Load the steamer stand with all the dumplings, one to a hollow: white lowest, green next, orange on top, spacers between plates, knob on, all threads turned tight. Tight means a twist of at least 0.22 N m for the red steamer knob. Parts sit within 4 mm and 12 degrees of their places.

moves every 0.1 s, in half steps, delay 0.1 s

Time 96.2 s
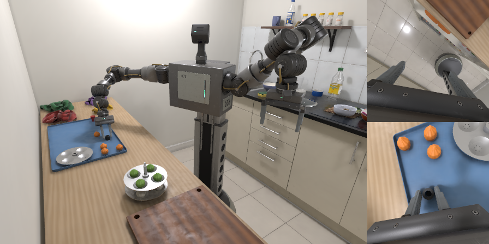C523 R384656552522586454410500457029e380575641 L586583431500600500418500557110e623505482

R498500501500500500494
hold
R500496500500500500494
R500474500
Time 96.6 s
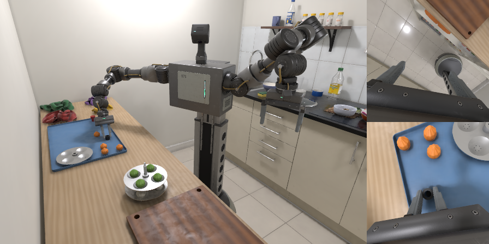C523 R384656552522586454410500457026e380575641 L586583431500600500418500557110e623505482

R503450497
R516432479
R531428456e489478468 Le500502500
R544442432
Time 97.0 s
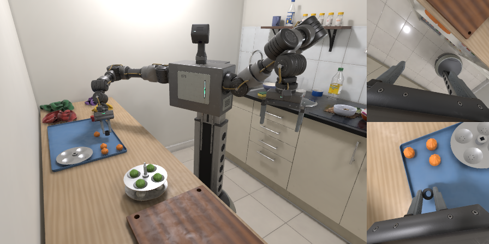C523 R386645550521586454410500457026e381573642 L586583432500600500418500557110e622505482

R554462415
R561474407
R561474407500500500500
R561474410
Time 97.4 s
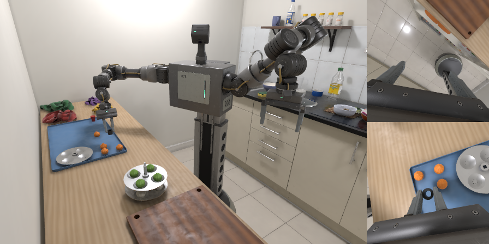C523 R397637532522587455410500457026e376571627 L586583431500600500418500557110e623506482

R561472410
R561472407e500480391 Le499500498
R559474409
R559472409
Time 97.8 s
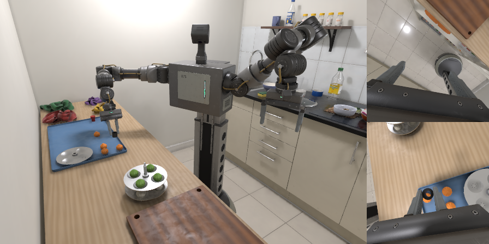C523 R409632513521587455410500457026e375568605 L586583431500600500418500557110e622506482

R559472412
R561472410
R561474410
R562474409
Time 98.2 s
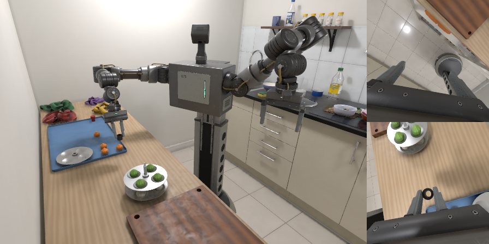C523 R422626495522587455410500457026e378565583 L586583431500600500418500557110e622506482

R562474409
R561476410
R561480410e558478407
R562484409e563478411
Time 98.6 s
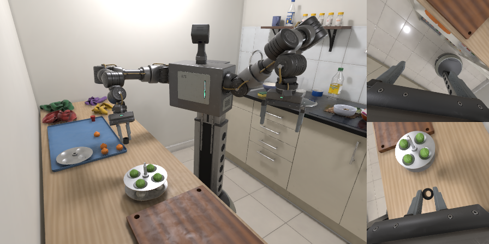C523 R434621475522587455410500457026e387561562 L586583431500600500418500557110e623506482

R559488409
R561492407
R561496407
R562498406
